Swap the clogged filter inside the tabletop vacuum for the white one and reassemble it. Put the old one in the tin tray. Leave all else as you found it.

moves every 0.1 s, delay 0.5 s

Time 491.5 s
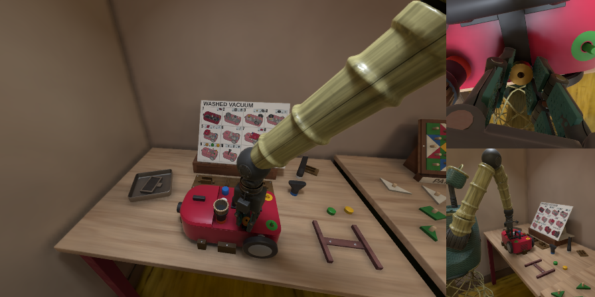C531 R520619330500600500577500436026e574469276

R501500499501521499500
R501499499501504500500
R501499499500485500500e515500503
R501500500500468499500
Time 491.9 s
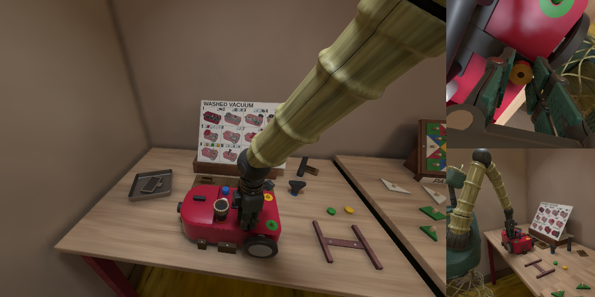C531 R520619330500600500508500400026e554464269

R500501501500456499500e536505512
R499500500500450500500
R500500500500448500500
R500500500500447499500e547514517
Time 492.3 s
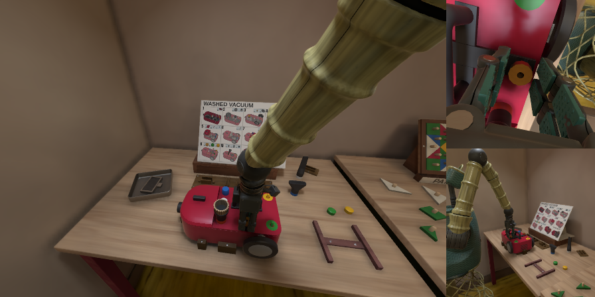C531 R520619330500600500485500401038e545462266

R499500500500447499500
R499500500499447500500
R500501499499448500500e547523519
R500501500500448500500
